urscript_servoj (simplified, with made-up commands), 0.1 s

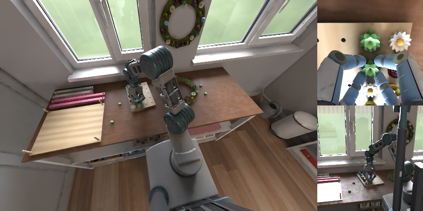R joints -1 -30 28 106 0 46 -21, 557 201 821, 0 0 -100, 61 79 0, 29, tips 0 -24 157, 24 0 157, 0 24 157, -23 0 158. Torso joints 529. Base. Camera 10 148 1490, 56 -12 -82, -21 -98 0
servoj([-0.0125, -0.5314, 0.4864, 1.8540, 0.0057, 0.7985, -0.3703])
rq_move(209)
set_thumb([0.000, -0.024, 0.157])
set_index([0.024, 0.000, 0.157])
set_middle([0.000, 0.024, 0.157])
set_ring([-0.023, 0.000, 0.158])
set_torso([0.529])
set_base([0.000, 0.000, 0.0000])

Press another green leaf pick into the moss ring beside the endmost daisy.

rq_move(236)
set_thumb([0.000, -0.002, 0.145])
set_index([-0.010, 0.000, 0.136])
set_middle([0.000, -0.010, 0.136])
set_ring([0.011, 0.000, 0.136])
set_base([0.000, 0.000, -0.0002])
